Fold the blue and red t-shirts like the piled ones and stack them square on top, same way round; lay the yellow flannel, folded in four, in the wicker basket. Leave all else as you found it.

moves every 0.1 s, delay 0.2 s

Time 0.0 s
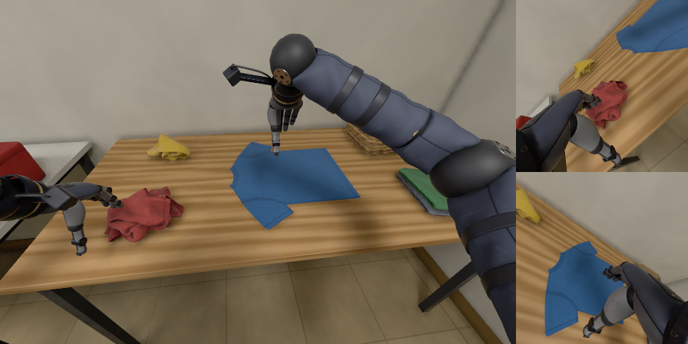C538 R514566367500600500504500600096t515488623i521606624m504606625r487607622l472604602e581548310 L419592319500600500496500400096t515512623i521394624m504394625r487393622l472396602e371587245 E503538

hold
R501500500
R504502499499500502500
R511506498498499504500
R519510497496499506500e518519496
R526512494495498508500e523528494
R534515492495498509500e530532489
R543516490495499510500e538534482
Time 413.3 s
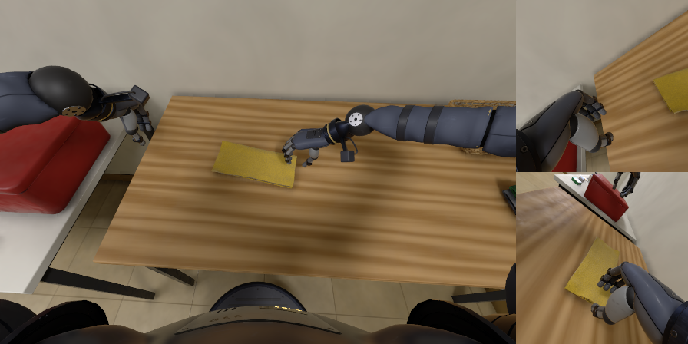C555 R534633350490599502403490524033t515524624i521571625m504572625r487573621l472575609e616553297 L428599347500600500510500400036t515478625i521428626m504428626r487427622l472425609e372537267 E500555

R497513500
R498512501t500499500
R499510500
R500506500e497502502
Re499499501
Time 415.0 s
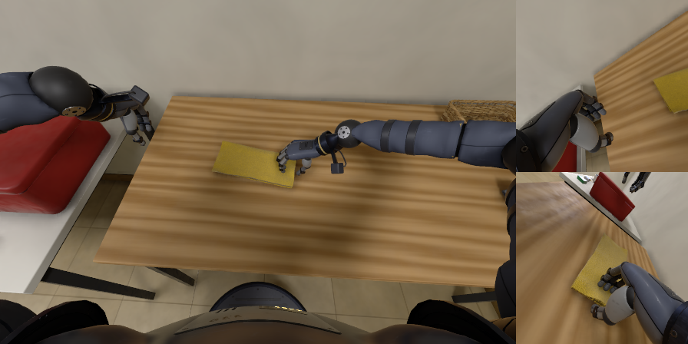C555 R531643350490599503403489522036t515521624i521572625m504572625r487573621l472575609e612561300 L428599347500600500510500400036t515478625i521428626m504428626r487427622l472425609e372537267 E500555

Rm499502501
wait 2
Ri500501501
R499503500t500501501
R498503500m500501501
R497503500t500503500i500498500m501499500r500494500l500494500
R497503501t501511498i500493499m501496499r500492500l500492500
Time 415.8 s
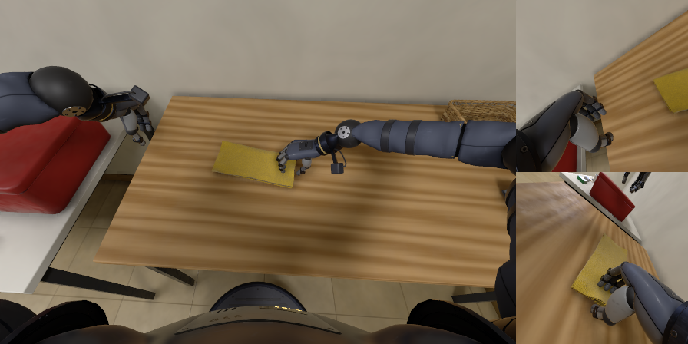C555 R531643350489599503403489522036t515521624i521572626m503572625r487573621l472575609e612561300 L428599347500600500510500400036t515478625i521428626m504428626r487427622l472425609e372537267 E500555

R497503501500499499500t502521495i500489497m500494498
R498502500t503527491i500485496m500492498r500496500l500496500
R499502500500500499500t504534484i499480493m500489497r500497500l500497500
R499502500t503523489i499484495r500497500l500497500
R499502500t503521490i499484495m500492498r500497500l501497500
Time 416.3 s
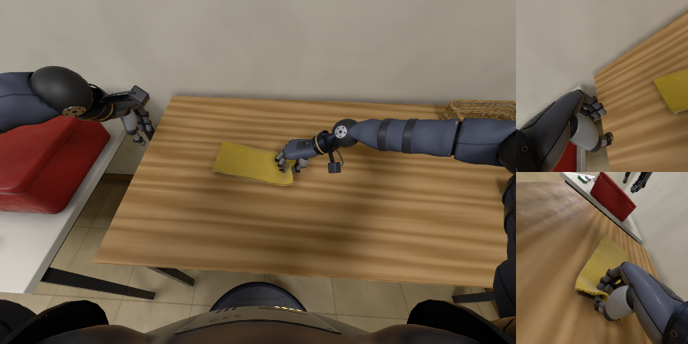C555 R529643350490599503403490521011t516539621i521562624m504566624r487565621l472567609e611560301 L428599347500600500510500400036t515478625i521428626m504428626r487427622l472425609e373537267 E500555

R499502500499500499500t503518492r500496500l501496500
R498503500t504521490i500483494m501492498r500496500l500496500
R498503500t504519491i500484494r500496500
R498502500t504523489i499482494m501491498r500496500l500497500
Rt504522489
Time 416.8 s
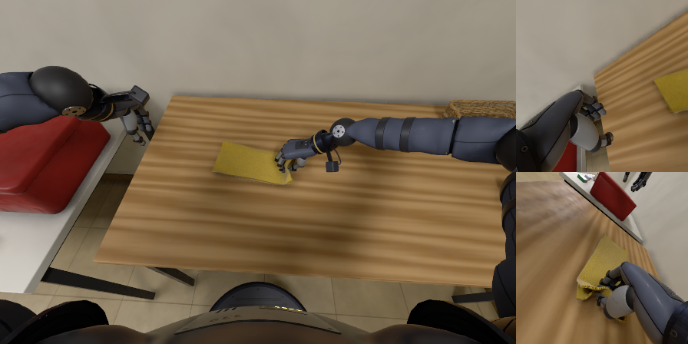C555 R528643350491600502403491522003t515543620i521560624m504562623r487561622l473561609e610560302 L428599347500600500510500400036t515478625i521428626m504428626r487427622l472425609e372537267 E500555

Rt504526486i499480492m500490496r500497500
Rt505528485i500479491m500490496r500497499l500498500
hold
Rt504529484i498478491m500489496
Rt504529484r501497500l500499500
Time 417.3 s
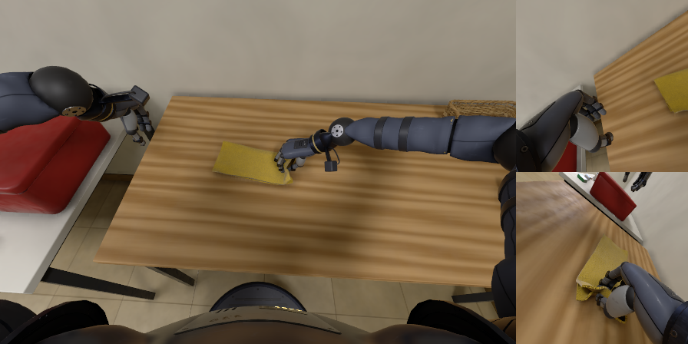C555 R527642351491600502403491522003t516542621i522560625m504560624r487557622l472558609e609560302 L428599347500600500510500400036t515478625i521428626m504428626r487427622l472425609e372537267 E500555

Rl500499500
Rt505530483i499477490m501488495l500498500
Rr500498499
hold
hold
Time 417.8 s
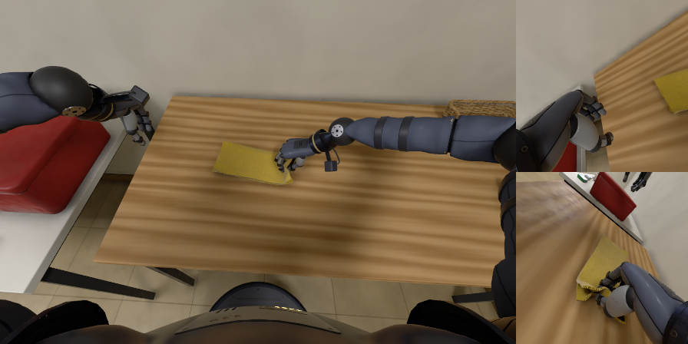C555 R527642351491600502403491522002t515542621i519560625m504559625r488555622l472556609e609560302 L428599347500600500510500400036t515478625i521428626m504428626r487427622l472425609e372537267 E500555

hold
R500499499
R499495499
R498491500r500498500
R497487501500500499500i502476490
R496486501
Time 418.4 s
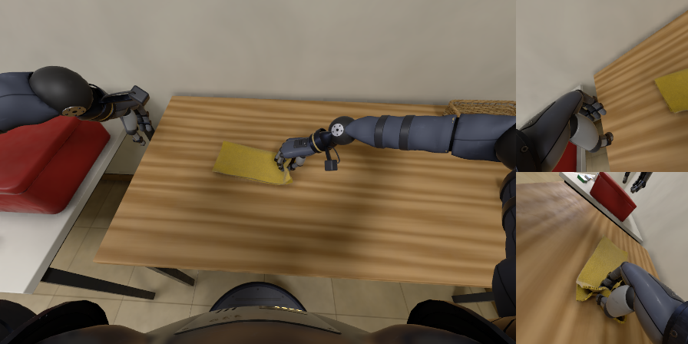C555 R527641350491600502403491522002t514542621i517560625m505559625r487555622l472555609e609559302 L428599347500600500510500400036t515478625i521428626m504428626r487427622l472425609e372537267 E500555

R494487501499500499500t505531483m500488495
R493487501l500499500
R492488502500500499500t503532482r500498499
R492491502m500487495
R494494501i495476489m500487494
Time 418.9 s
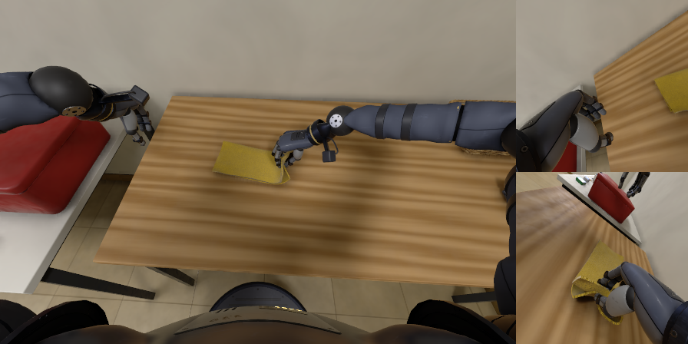C555 R524634351493600501403493522002t518542622i525559626m505559625r487554622l472555609e608554303 L428599347500600500510500400036t515478625i521428626m504428626r487427622l472425609e372537267 E500555

R497496501r500498500
Rt503533481l500499500 L500500500
Ri498475489
hold
Rr501498499
hold
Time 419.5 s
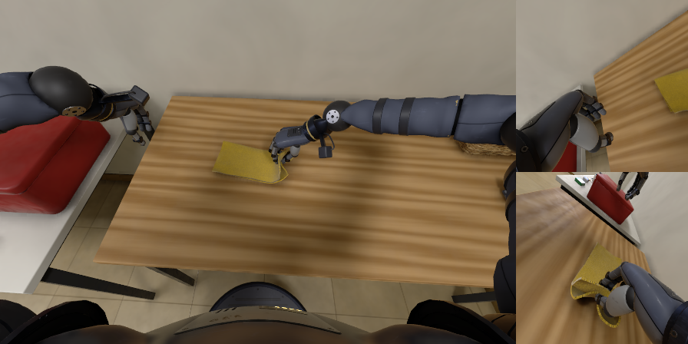C555 R522632351493600502403493522002t516542622i521560626m504558625r487553622l472553609e606552305 L428599347500600500510500400036t515478625i521428626m504428626r487427622l472425609e372537267 E500555

hold
R498497500500500499500e496494502
R495493501e495490503
R489489503e492490505
R486487503
R484485504500501499500
R484487504
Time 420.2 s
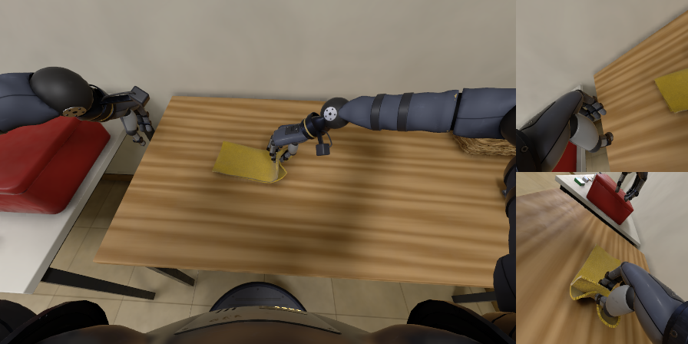C555 R520629352494600502403494522002t517542622i522559626m504558625r488552622l472553609e604549306 L428599347500600500510500400036t515478625i521428626m504428626r487427622l472425609e372537267 E500555

R482489505499500499500
R481491505
R480493505500500498500
R480494504e479491509
R479495504500500498500e479492508
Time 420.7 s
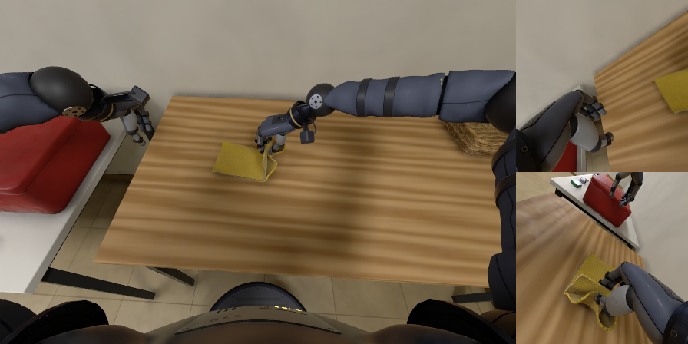C555 R511623354495600501403495522002t517542622i522559626m504558625r488552622l472553609e597545310 L428599347500600500510500400036t515478625i521428626m504428626r487427622l472425609e372537267 E500555

R479496505e478494508
R478498505500500498500e477497508
R479501505500500498500e476499508
R479504505499500498500
R479505505500500498500
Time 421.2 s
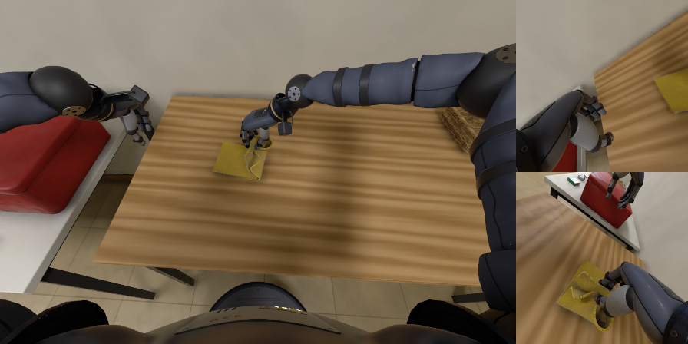C555 R499620357499600500403499522002t517542622i522559626m504558625r488552622l472553609e585542314 L428599347500600500510500400036t515478625i521428626m504428626r487427622l472425609e372537267 E500555

R479506505500500498500
R480506505500500497500
R481508504499500497500
R482510504500500498500
R483512504500500498500
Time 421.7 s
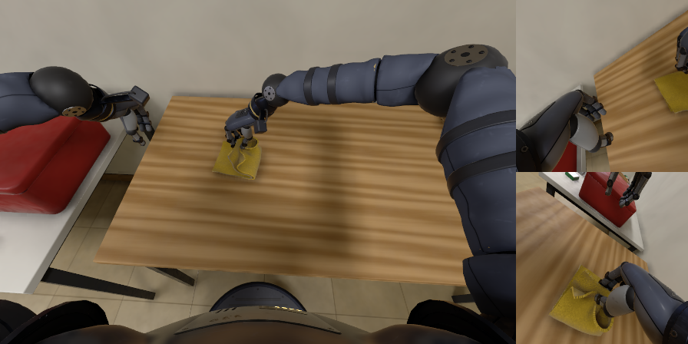C555 R488623359503600499403504522002t517541622i522559626m504558625r488552622l472553609e572544318 L428599347500600500510500400036t515478625i521428626m504428626r487427622l472425609e372537267 E500555

R484514504500500497500
R484515504500500497500e475509501
R485516503500500497500e476509500
R486516503499500497500
R487516503499500497500t504534481
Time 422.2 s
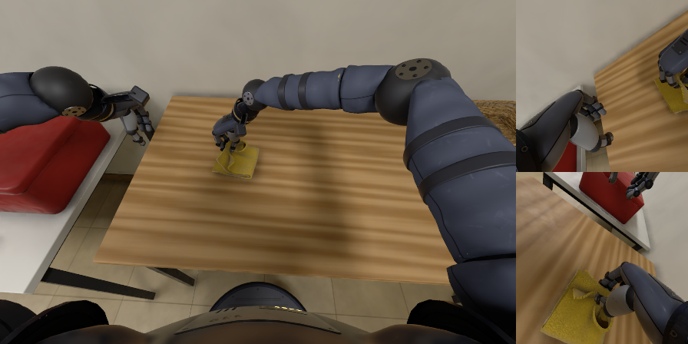C555 R479630362508600498403509522002t517541622i522559626m504558625r488552622l472553609e560549319 L428599347500600500510500400036t515478625i521428626m504428626r487427622l472425609e372537267 E500555

R489514503500500497500
R493511502e488515499
R496507501500501499500i498475489
R499503499m500487494
Ri498474488
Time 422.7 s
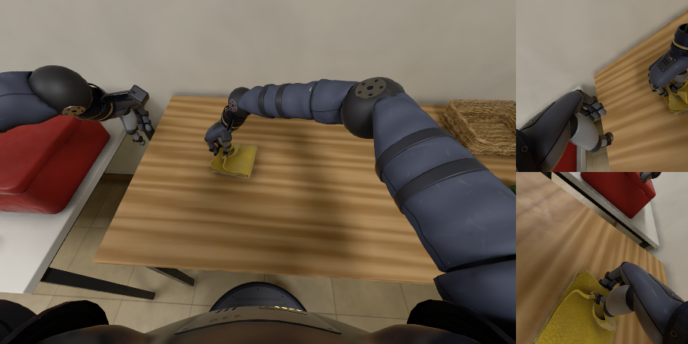C555 R473638363513599497403514522002t517541622i522559626m504558625r488552622l472553609e549557318 L428599347500600500510500400036t515478625i521428626m504428626r487427622l472425609e373537267 E500555

Rr500498500l500499500
hold
hold
hold
Rt504535480
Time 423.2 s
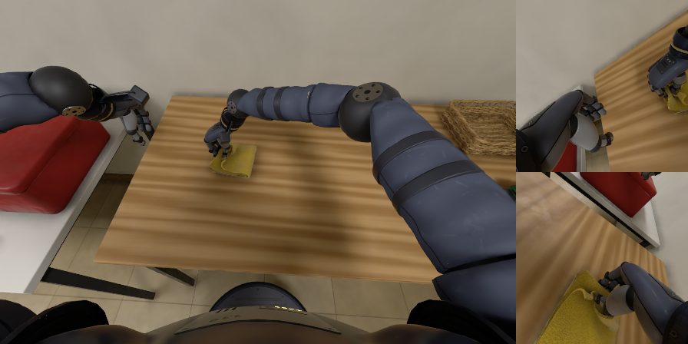C555 R473638363514599497404514522002t517541623i523560626m502557625r487552622l472552609e549558318 L428599347500600500510500400036t515478625i521428626m504428626r487427622l472425609e372537267 E500555

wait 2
R499501501500499500500
R498501501t503528486i497478491m502490496r500500499l500502500e497507500
R496501501t500511496i498489496m502496498r500504499l500506500e497508499
R496501501t498495501i498499499m502502500r500508499l500508500e497508499
R495500501500500501500t498489502i499504499m501506500r500511500l500510500e498508499
R495501501t498491502i499501499m500503500r500506500l500506500e499508498
R495501501501500502500t499486500i500507499m500508499r500508500l500509500
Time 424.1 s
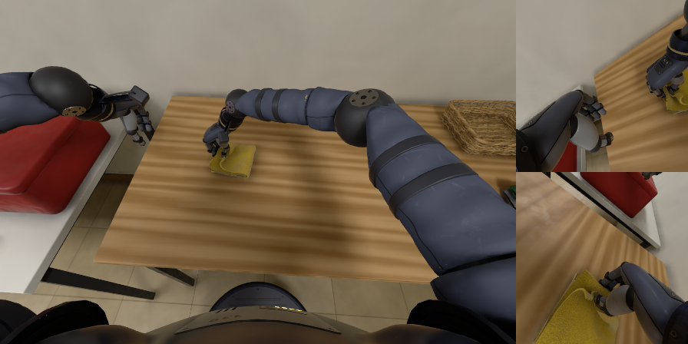C555 R471639363514599497403514522004t517540623i522560626m504559626r487556621l472557609e548561317 L428599347500600500510500400036t515478625i521428626m504428626r487427622l472425609e372537267 E500555

R495500501501500503500t499491500i500503500m500503500r500503500l501504500
R495500501t499488499i500506500m500506500r500506500l501507500e500508498
R495500501500500502500t500491499i500504500r500504500
R494500501500500502500t500492500i500505500m500504500r500505500l500505500
R494500501501500502500t500494500i500504500m500503500r500504500l500504500
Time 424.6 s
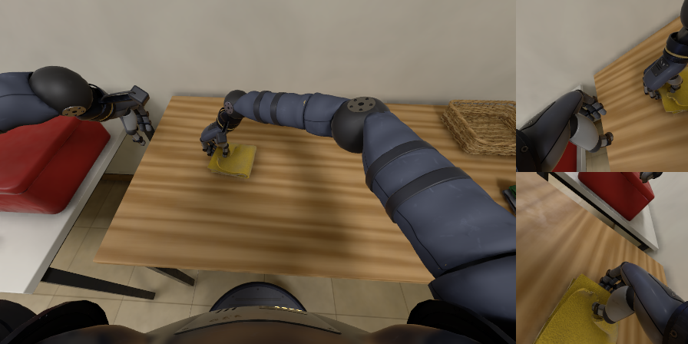C555 R468639364511599498403511522027t515524624i521566625m504566625r487566621l473568609e547564317 L428599347500600500510500400036t515478625i521428626m504428626r487427622l472425609e372537267 E500555

R494500501501500502500t500498501e497508499
R494499501t500502500e497509498
R497499501500500501500t501505500m500501500
Rt501506500
Rt501505500
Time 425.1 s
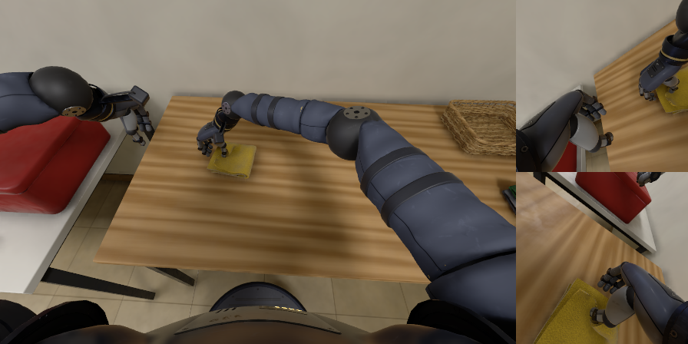C555 R465639365507600498403508522040t514516624i521571625m504571625r487572621l473574609e546568316 L428599347500600500510500400036t515478625i521428626m504428626r487427622l472425609e372537267 E500555

R500500500t500504500
Rt500503500
hold
hold
R497498501
R494496501501500502500t500499501i500501501m500501500r500501500l500501500
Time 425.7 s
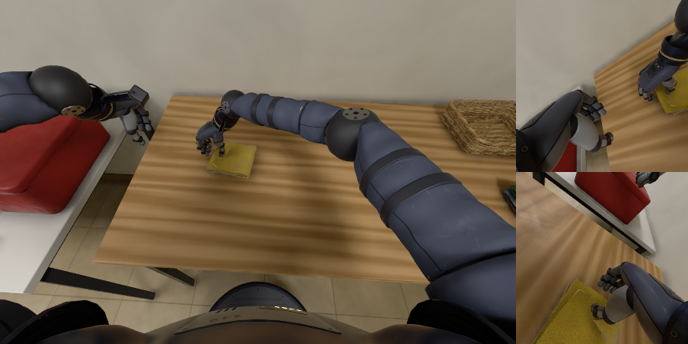C555 R465639365507600498403507522033t515523624i521571625m504572625r487572621l473574609e546568316 L428599347500600500510500400036t515478625i521428626m504428626r487427622l472425609e372537267 E500555

R493493501501500503500i500501501e500504499
R494491501501500503500t500498500i500501500m500501500r500501500l500501500e500504500
R497489501501500503500e503503501
R499489500501500503500t500498500m500501500r500501500l500501500
R501488499t500498500i500501500
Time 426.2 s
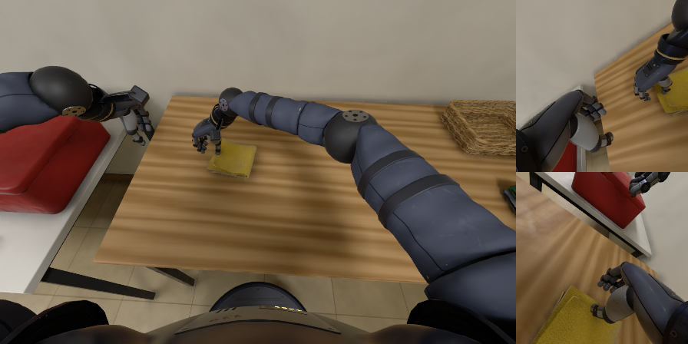C555 R462635366503600500402503522036t515522625i521572626m504573625r487573622l473575609e545569315 L428599347500600500510500400036t515478625i521428626m504428626r487427622l472425609e372537267 E500555

R502486499500500502500m500501500r500501500l500501500
R503485499500500503500i500501500l500501500
R503485500501500503500i500501500m500501500r500501500l500501500
R503488499
R503492499500500501500
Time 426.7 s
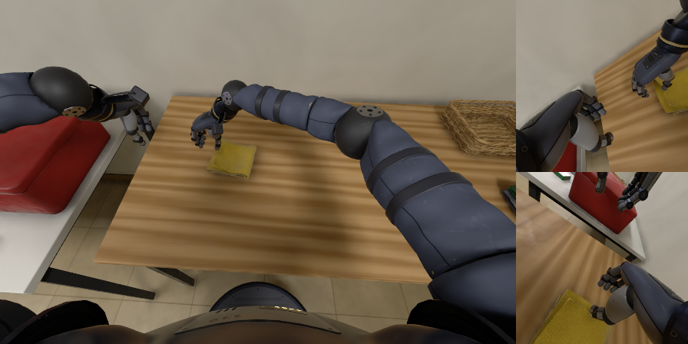C555 R462629365498600501402498522039t515520625i521574625m504574626r487574622l473576609e550568317 L428599347500600500510500400036t515478625i521428626m504428626r487427622l472425609e372537267 E500555

R501496499
hold
hold
R507497499500502500500 L503500501500503500500
R514494497500505500500 L506501502500507500500t500501500m500499500l500499500
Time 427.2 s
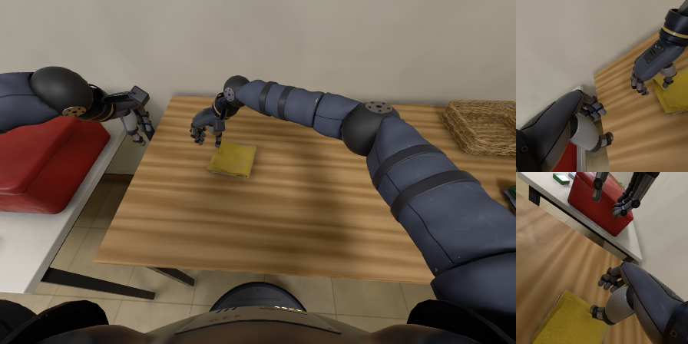C555 R463626365497600501402497522039t515520625i521574625m504574626r487575622l473577609e553566317 L428599347500600500510500400036t515478625i521428626m504428626r487427622l472425609e372537267 E500555

R521490496500508500500 L510501502499512500500
R525489494500510501500i500499500m500499500r500499500l500499500 L512501503499514500500i500499500r500499500
R527488493500511501500e533480501 L513502504499515500500
R527489493499511500500t500501500 L513503504499515500500t500501500
R526489494499510500500 L513504504498515500500
